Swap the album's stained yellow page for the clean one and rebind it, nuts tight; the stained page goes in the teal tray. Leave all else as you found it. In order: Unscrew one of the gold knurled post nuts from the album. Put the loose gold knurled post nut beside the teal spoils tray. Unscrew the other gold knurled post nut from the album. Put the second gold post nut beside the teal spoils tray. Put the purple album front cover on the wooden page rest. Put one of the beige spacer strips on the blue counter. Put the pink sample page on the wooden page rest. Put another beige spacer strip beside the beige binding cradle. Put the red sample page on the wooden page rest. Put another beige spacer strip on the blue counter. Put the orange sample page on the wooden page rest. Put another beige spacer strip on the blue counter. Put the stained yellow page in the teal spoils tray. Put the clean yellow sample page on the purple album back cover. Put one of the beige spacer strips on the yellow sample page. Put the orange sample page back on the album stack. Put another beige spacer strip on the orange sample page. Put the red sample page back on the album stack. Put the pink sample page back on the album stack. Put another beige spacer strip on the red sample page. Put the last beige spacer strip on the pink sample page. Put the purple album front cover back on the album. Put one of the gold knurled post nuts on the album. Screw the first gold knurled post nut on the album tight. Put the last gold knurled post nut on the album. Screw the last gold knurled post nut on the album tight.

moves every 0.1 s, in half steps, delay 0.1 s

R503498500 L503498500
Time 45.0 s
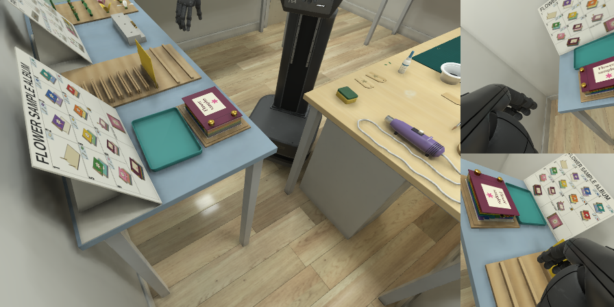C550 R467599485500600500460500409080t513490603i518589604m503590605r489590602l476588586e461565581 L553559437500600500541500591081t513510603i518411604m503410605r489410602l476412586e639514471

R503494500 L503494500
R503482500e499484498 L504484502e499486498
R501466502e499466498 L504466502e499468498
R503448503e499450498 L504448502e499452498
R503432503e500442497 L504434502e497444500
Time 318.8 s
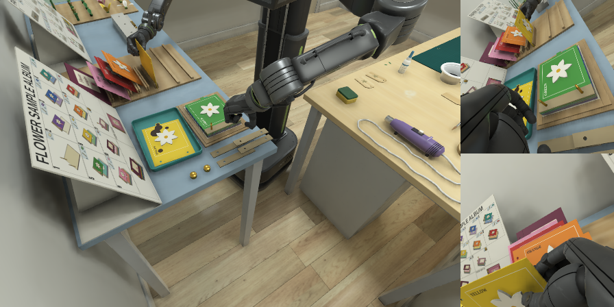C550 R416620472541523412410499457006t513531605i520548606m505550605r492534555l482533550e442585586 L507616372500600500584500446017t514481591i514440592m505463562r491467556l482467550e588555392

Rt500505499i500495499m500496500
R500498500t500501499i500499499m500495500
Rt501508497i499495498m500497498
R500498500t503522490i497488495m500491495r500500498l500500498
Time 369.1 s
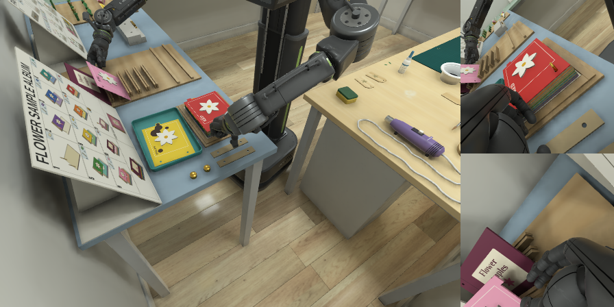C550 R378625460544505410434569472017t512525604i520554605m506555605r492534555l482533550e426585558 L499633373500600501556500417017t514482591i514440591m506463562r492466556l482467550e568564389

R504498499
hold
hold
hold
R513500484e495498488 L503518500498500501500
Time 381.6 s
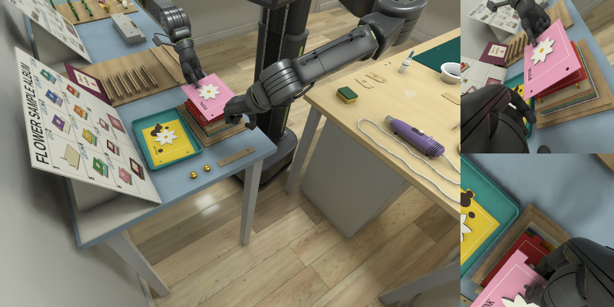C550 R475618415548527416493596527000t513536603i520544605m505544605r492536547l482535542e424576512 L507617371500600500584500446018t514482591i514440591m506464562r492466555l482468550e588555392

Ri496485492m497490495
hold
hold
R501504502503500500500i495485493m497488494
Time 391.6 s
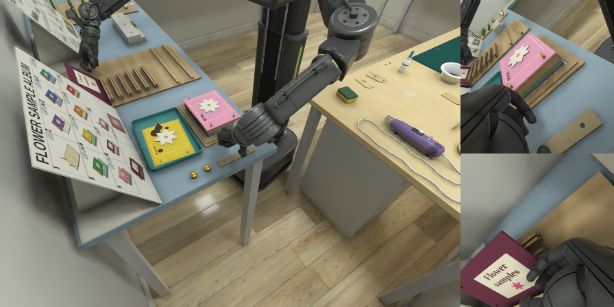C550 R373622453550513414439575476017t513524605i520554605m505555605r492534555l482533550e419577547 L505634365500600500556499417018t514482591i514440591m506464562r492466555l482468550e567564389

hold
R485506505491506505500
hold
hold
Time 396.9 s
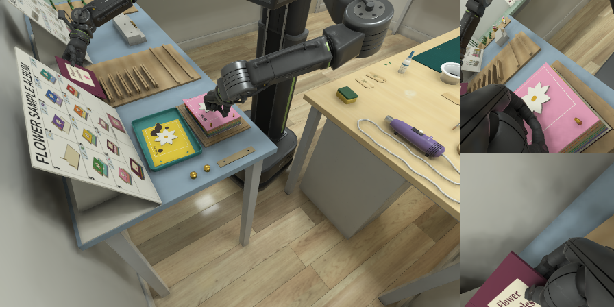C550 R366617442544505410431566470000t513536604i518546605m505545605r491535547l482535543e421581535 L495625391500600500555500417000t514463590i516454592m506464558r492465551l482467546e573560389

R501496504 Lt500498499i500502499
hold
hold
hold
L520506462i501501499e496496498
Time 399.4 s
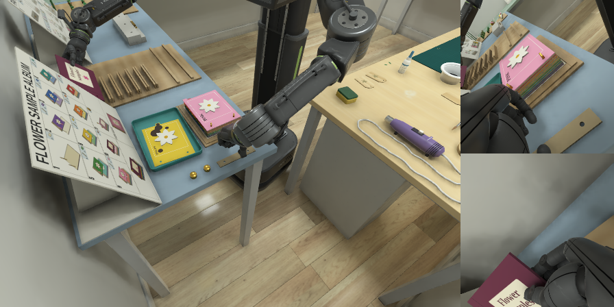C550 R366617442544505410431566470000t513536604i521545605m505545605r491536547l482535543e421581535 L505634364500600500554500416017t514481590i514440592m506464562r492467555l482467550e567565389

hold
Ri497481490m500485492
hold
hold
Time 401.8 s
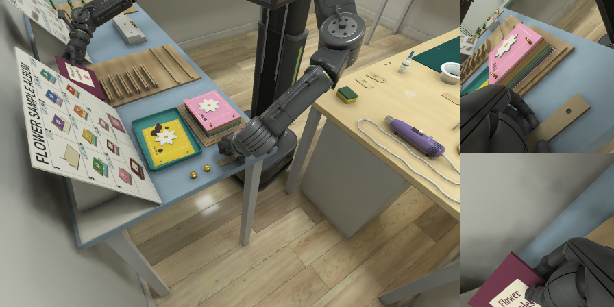C550 R366617442544505410431566470000t512536604i519545605m504545605r491536547l482535543e421581535 L505642364500600499554499416009t515477591i515447592m506464558r492467552l482467547e564569390

hold
Lt500496498m500500498r500499498l500500498
hold
hold
Lm500499499r499499499l500499499
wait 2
L503498503
L503486503e499488496
L501474504
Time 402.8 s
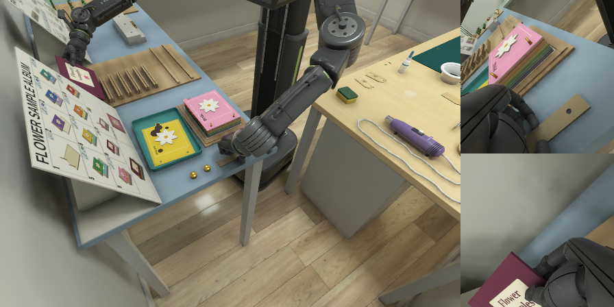C550 R366617442544505410431566470000t512536604i519545605m504545605r491536547l482535543e421581535 L505642364500600499554499416009t515477591i515447592m506463554r491465549l482466544e564569390

L498456510
L494442518
L490432535
L485428550
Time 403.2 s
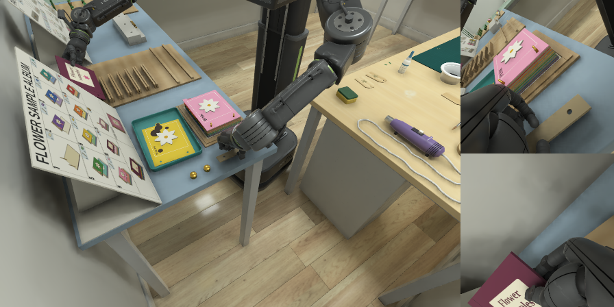C550 R366617442544505410431566470000t512536604i519545605m504545605r491536547l482535543e421581535 L505637365500600499554499416009t515477591i515447592m506463554r491465549l482466544e566565390

L480436569
L475446585
L471464593503498500500e517484499
L468478593e507488499
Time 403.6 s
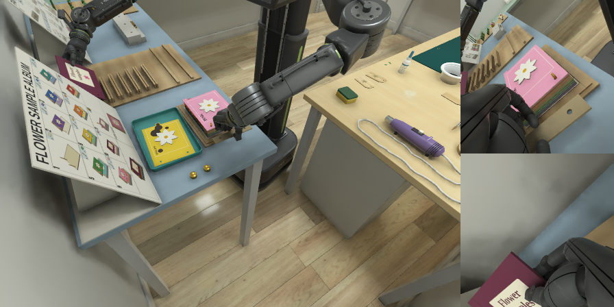C550 R366617442544505410431566470000t512536604i519545605m504545605r491536547l482535543e421581535 L501627375500600499554499416009t515477591i515447592m506463554r491465549l482466544e573561389

Rt503532480 L468494583e493496498
L470504570
L479506547
hold
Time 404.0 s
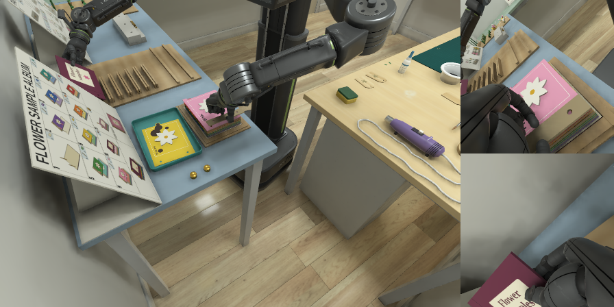C550 R366617442544505410431566470000t512536604i519545605m504545605r491536547l482535543e421581535 L496625388500600499555499417009t515477591i515447592m506463554r491465549l482466544e574559389

hold
hold
hold
L501504502503500500500
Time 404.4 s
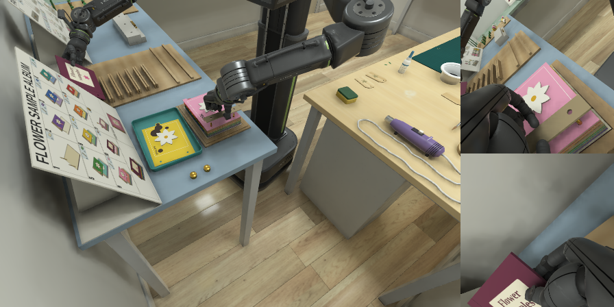C550 R366617442544505410431566470000t512536604i519545605m504545605r491536547l482535543e421581535 L495625391500600500555500417009t515477591i515447592m506463554r491465549l482466544e573560389

L501510502504500499500
L500516500506502498500
L502516499506502498500
L502516499
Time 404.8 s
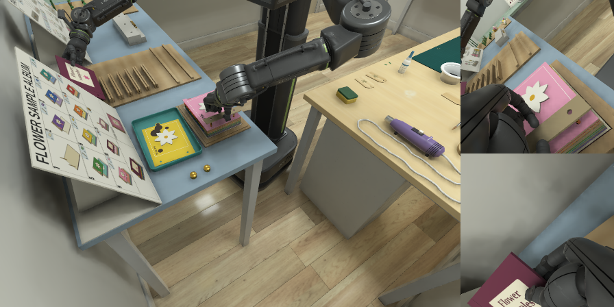C550 R366617442544505410431566470000t512536604i519545605m504545605r491536547l482535543e421581535 L494627391501600502555501416009t515477591i515447592m506463554r491465549l482466544e572560389

L503514500
L501512502
L501510502
hold
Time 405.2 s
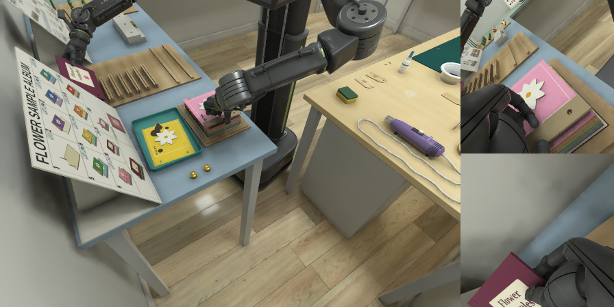C550 R366617442544505410431566470000t512536604i519545605m504545605r491536547l482535543e421581535 L494629391501600504555502416009t515477591i515447592m506463554r491465549l482466544e571562389

hold
hold
L501500502t499496498r500499499
hold
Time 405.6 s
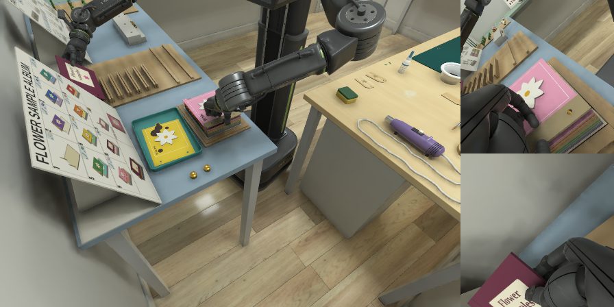C550 R366617442544505410431566470000t512536604i519545605m504545605r491536547l482535543e421581535 L494630391501600503554502416009t515477591i515447592m506463554r491465549l482466544e571562389

hold
L501500502502500499500
hold
L501502502
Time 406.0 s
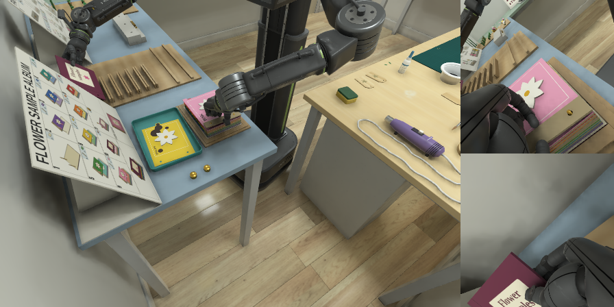C550 R366617442544505410431566470000t512536604i519545605m504545605r491536547l482535543e421581535 L494630391502600504554502416009t514477591i515447592m506463554r491464548l482466544e571562389

L501504502
hold
hold
L503498500
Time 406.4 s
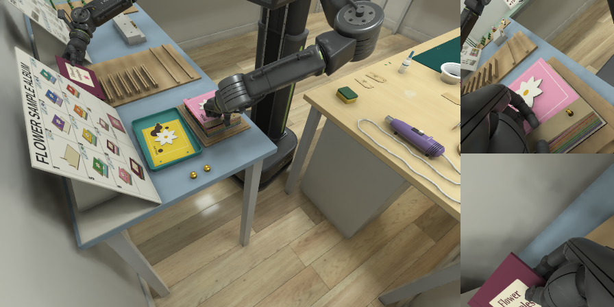C550 R366617442544505410431566470000t512536604i519545605m504545605r491536547l482535543e421581535 L494631391502600504554502416009t514477591i515447592m506463554r491464548l482466544e570563389

L503498500
hold
L500498500
L500498503
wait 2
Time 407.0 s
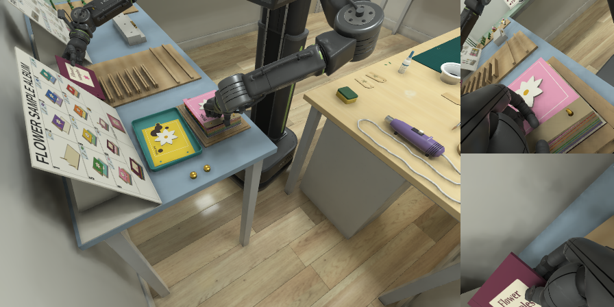C550 R366617442544505410431566470000t512536604i519545605m504545605r491536547l482535543e421581535 L494631391502600504555502416009t514477591i515447592m506463554r491464548l482466544e570563389

L501500502
L503502500
hold
hold
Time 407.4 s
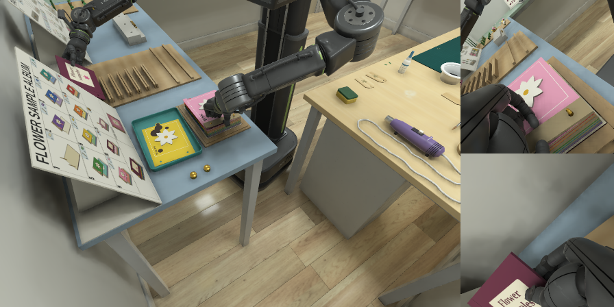C550 R366617442544505410431566470000t512536604i519545605m504545605r491536547l482535543e421581535 L494631391502600504555502416009t514477591i515447592m506463554r491464548l482466544e570563389

hold
L501502502503498497500
L498502501506494498500
L498502501507494496500
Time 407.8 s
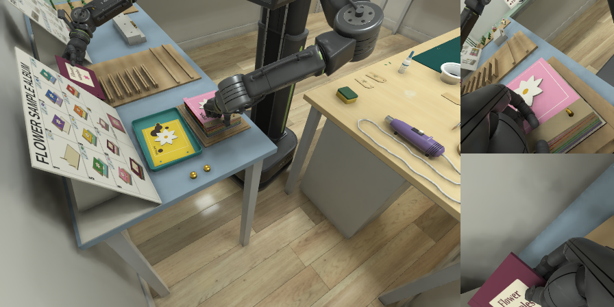C550 R366617443544505410431566470000t512536604i519545605m504545605r491536547l482535543e421581535 L494631391503600505555503417009t514477591i515447592m506463554r491464548l482466544e570563389

hold
L501502502503498497500
L503502500503500497500
L503504500502500496500
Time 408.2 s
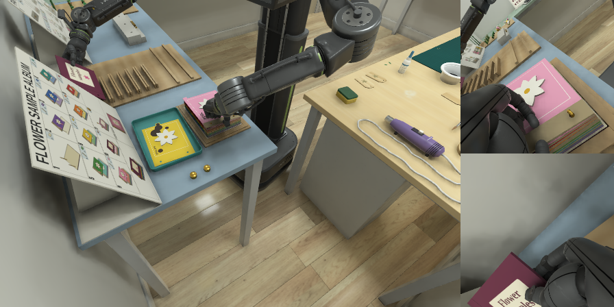C550 R366617443544505410431566470000t512536604i519545605m504545605r491536547l482535543e421581535 L494631391504600508557504418009t514476590i515447592m506463554r491464548l482466544e569564389

L501504502502500496500
hold
R503498500 L501504502502500499500
hold
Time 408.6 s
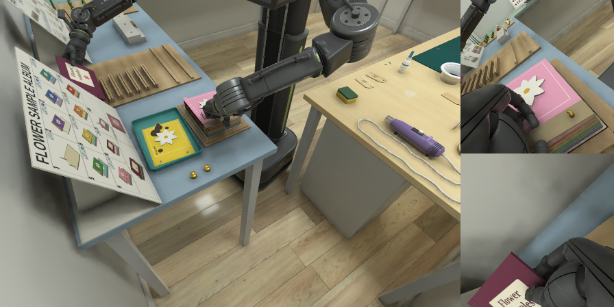C550 R366617443544505410431566470000t512536604i519545605m504545605r491536547l482535543e421581535 L494631391506599509557504418009t514476590i515447592m506463554r491464548l482466544e568564389

hold
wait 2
L502500499503500495500
L502500499505500490500
L500500500504500489500
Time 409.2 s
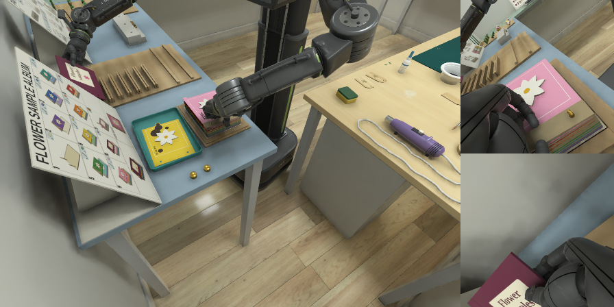C550 R366617442544505410431566470000t512536604i519545605m504545605r491536547l482535543e421581535 L494631391507599510557504418009t514476590i515447592m506463554r491464548l482466544e567564389

L500502500503500492500
L502502499502500493500
L503502497503500495500
hold
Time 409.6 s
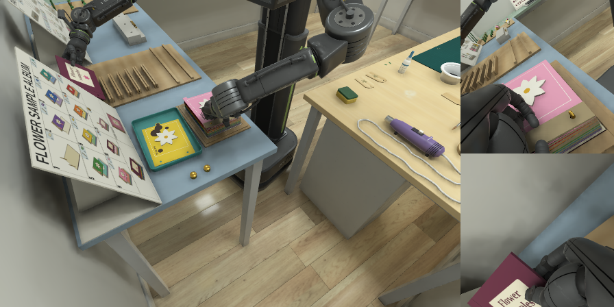C550 R366617442544505410431566470000t512536604i519545605m504545605r491536547l482535543e421581535 L494631391512599512557503418009t514476590i515446592m506463554r491464548l482466544e565564389

L503504500502500496500
hold
L503500503
hold
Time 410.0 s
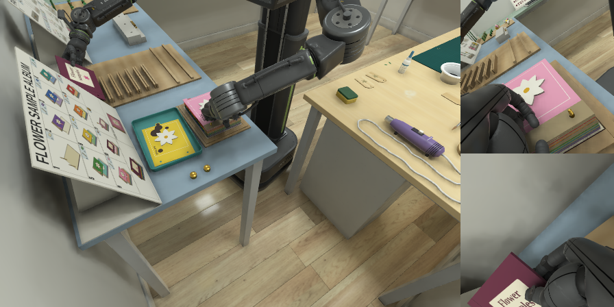C550 R366617442544505410431566470000t512536604i519545605m504545605r491536547l482535543e421581535 L495632390514598514557503418009t514476591i515446592m506463554r491464548l482466544e564564389

hold
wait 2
Lt501498499i501505498
Rt503532481i496481490m500486492 Lt500499500i500502500
Lt500501500i500499500
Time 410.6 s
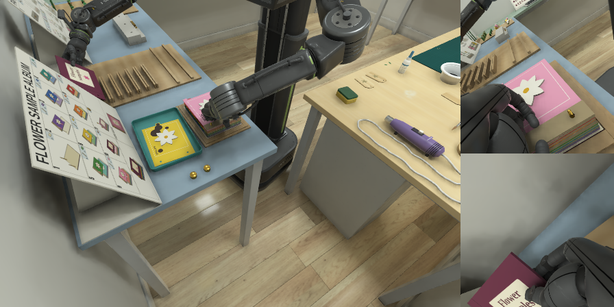C550 R366617442544505410431566470000t512536604i519545605m504545605r491536547l482535543e421581535 L495632391514598513557503418009t514476591i515447592m506463554r491464548l482466544e564564389

Li500498500
Ri495483491 Lt500502500i500497500
Lt499506501i499493500m500501503r500500501l500500501
Rt504532481i495485492 Lt500504500i499495499m500500505l500502502
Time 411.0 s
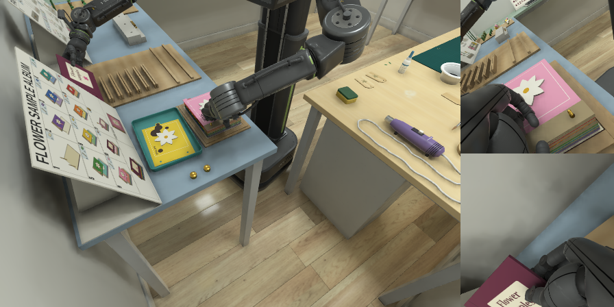C550 R366617442544505410431566470000t512535604i521544605m504545605r491536547l482535543e421581535 L495632391514598513557503418011t514478591i515445592m506463554r491464548l482466544e564564389

Lm500501506r500502505l500501504
R504496502
R511492507503498500500i495487493m500485491 Lm500500503r500500503l501500502
R523484512507496499500 Lr500500502l501501502
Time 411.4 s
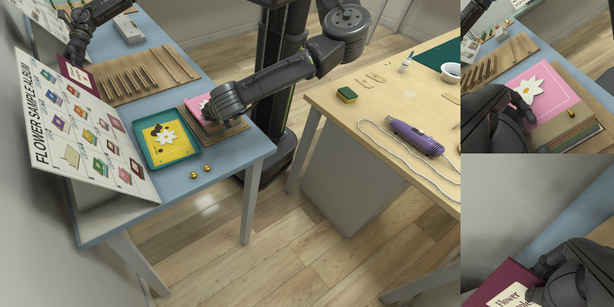C550 R366617442544505410431566470000t512535604i522543605m504546605r491536547l482535543e421581535 L495632391514598513557503418017t514482591i514440592m506464560r492466552l482467547e564564389

R547472521514494498500t505532481i495484491 Lr500500502l500500501
R572462523520492496500i498479488e481448579 L503494500500498500500l500500501
R603456520525490495500 L511478491497492503500r500500501l500500501
R627454513528490492500i496484491m499484491 L520460477494486505500r500500501
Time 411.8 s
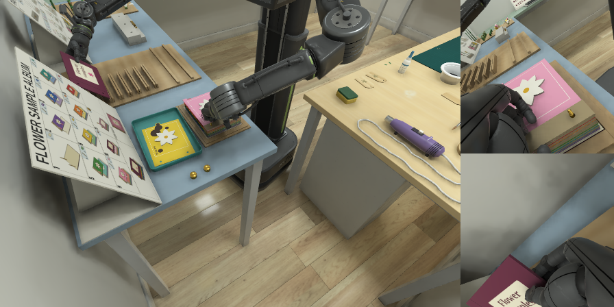C550 R372613444546511412432568473000t512535604i520544605m505545605r491536547l482535543e419577544 L495632390514598514558503418017t514482591i514440591m506463562r492466555l482467549e564564389

R643458499526492491500 L535446455489472509500e563460496
R652464484524496488500 L548438436483462511500e586454503
R654474468521498485500 L562436416479450515500
R655480457517502483500 L567438409477444517500
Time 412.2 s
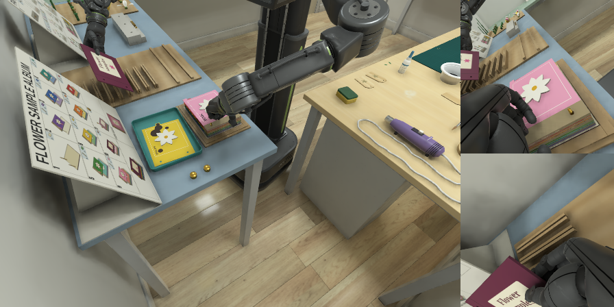C550 R393607445550521416436575481000t512535604i519544604m505545605r491536547l482535543e416565554 L499625384509599510567501426017t514482591i514440591m506463562r492466555l482468550e573559389

R653488448516504481500 L552454432482456513500
R652494444514506483500 L530474461
R651502443514508480500
R647506441513510478500 L502496496498498501500
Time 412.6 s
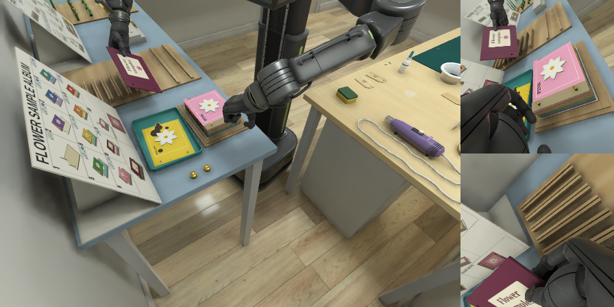C550 R417605437550525417443582490000t512535604i519544604m505545605r491536547l482535543e415562550 L507617373500600500583500445017t514482591i514440591m506463562r492466555l482468550e587554392

R647512441515512474500 L500498500
R648516442515512474500
R646522446517514470500
R643528452518514469500e525544400
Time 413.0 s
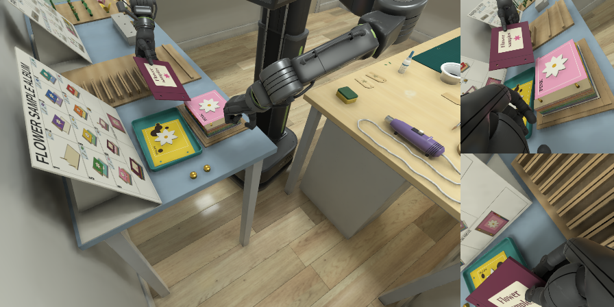C550 R444608427548525416456590501000t512535604i519544604m505545605r491536547l482535543e416569533 L507617372500600500584500446017t514482591i514440591m506463562r492466555l482468550e588554392

R634532460518516469500e530542406
R620534468518514469500t506533480
R604534477519514470500
R589532484518512472500
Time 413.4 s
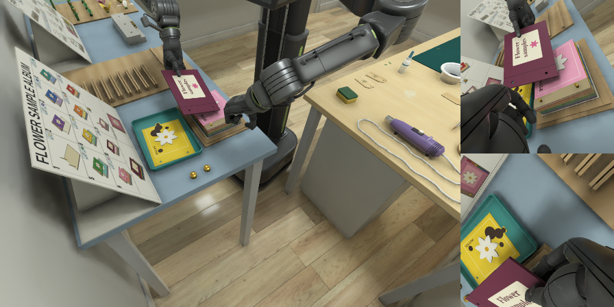C550 R464613420546526415472595514000t512535604i519544604m505545605r491536547l482535543e421576519 L507617372500600500584500446017t514482591i514440591m506463562r492466555l482468550e588554392

R560524493513508481500
R533514498
hold
R509500498
